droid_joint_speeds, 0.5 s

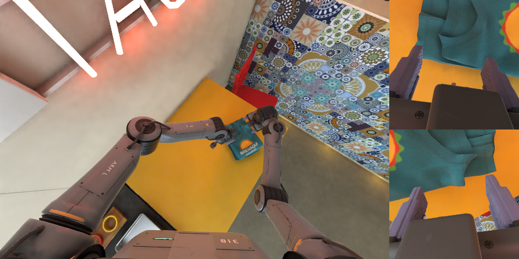R joints 12 5 11 81 -30 -86 -101, 518 -318 923, 12 -3 -99, 86 50 9, 77. L joints 63 -10 -111 61 -35 -23 91, 457 -194 918, 29 -36 -89, -86 -50 -8, 77. Torso joints 621. Base. Camera 212 2 1726, 31 1 -95, 3 -100 0

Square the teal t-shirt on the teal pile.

[-0.17, -0.08, 0.16, 0.20, -0.09, 0.12, -0.05, 0.05, -0.02, -0.18, -0.09, -0.10, -0.01, -0.17, 0.04, 0.05, 0.002, 0.000, 0.000, 0.000]
